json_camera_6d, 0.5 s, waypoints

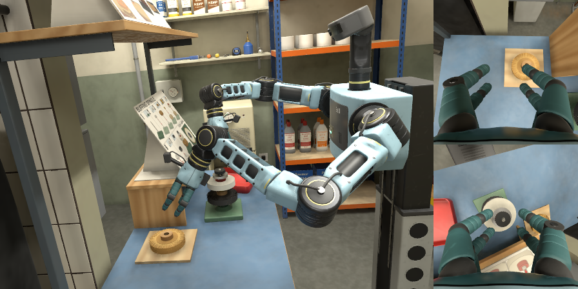R 19 33 1186, 18 98 -3, -38 4 -92, 40, tips 19 -28 131, 19 28 131, -19 28 131, -19 -28 131. L -120 165 928, -49 82 28, 5 -30 95, 51, tips 19 34 131, 19 -34 131, -19 -34 131, -19 34 131. Base. Camera 611, -9 -95 -29
{"right": {"position": [0.019, 0.033, 1.186], "rotation": [0.908, -0.176, -0.380, -0.380, 0.035, -0.925], "gripper": 0.040, "thumb": [0.019, -0.028, 0.131], "index": [0.019, 0.028, 0.131], "middle": [-0.019, 0.028, 0.131], "ring": [-0.019, -0.028, 0.131]}, "left": {"position": [-0.120, 0.165, 0.928], "rotation": [-0.868, -0.485, -0.103, 0.053, -0.297, 0.954], "gripper": 0.051, "thumb": [0.019, 0.034, 0.131], "index": [0.019, -0.034, 0.131], "middle": [-0.019, -0.034, 0.131], "ring": [-0.019, 0.034, 0.131]}, "base": [0.000, 0.000, 0.000]}

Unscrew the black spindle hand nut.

{"right": {"position": [0.009, 0.042, 1.182], "rotation": [0.957, -0.009, -0.291, -0.274, 0.304, -0.912], "gripper": 0.041, "thumb": [0.019, -0.029, 0.131], "index": [0.019, 0.028, 0.132], "middle": [-0.019, 0.028, 0.132], "ring": [-0.019, -0.028, 0.132]}, "left": {"position": [-0.120, 0.165, 0.928], "rotation": [-0.868, -0.485, -0.103, 0.053, -0.297, 0.953], "gripper": 0.051, "thumb": [0.019, 0.034, 0.131], "index": [0.019, -0.034, 0.131], "middle": [-0.019, -0.034, 0.131], "ring": [-0.019, 0.034, 0.131]}, "base": [0.000, 0.000, 0.000]}
